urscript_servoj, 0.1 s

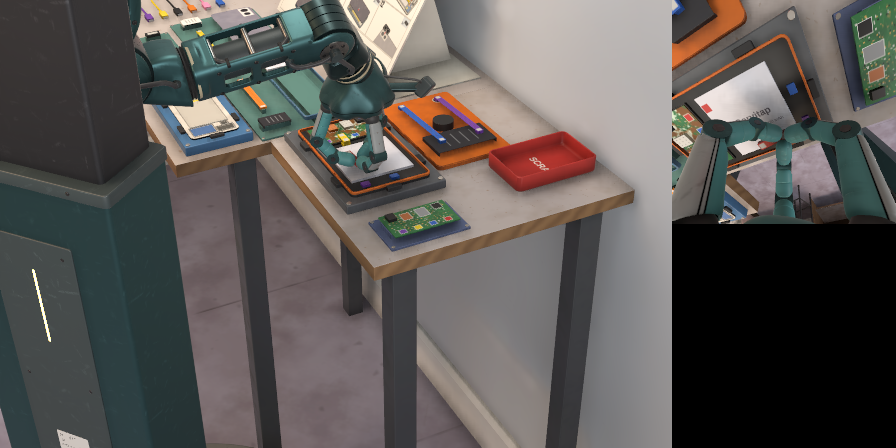R joints 46 -14 111 27 -67 136, 303 -162 34, 1 0 -100, -99 10 -1, 6, tips 0 -12 136, 8 5 136, -11 6 137. Torso joints 770. Base. Camera -898 -745 836, 74 38 -56, 44 -90 -4
servoj([0.7978, -0.2379, 1.9410, 0.4706, -1.1706, 2.3789])
rq_move(244)
set_thumb([0.000, -0.012, 0.136])
set_index([0.008, 0.005, 0.136])
set_middle([-0.011, 0.006, 0.137])
set_torso([0.770])
set_base([0.000, 0.000, 0.0000])

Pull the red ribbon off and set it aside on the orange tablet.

servoj([0.8060, -0.2404, 1.9097, 0.4768, -1.1524, 2.3476])
rq_move(255)
set_thumb([0.000, -0.005, 0.132])
set_index([0.004, 0.002, 0.133])
set_middle([-0.005, 0.000, 0.131])
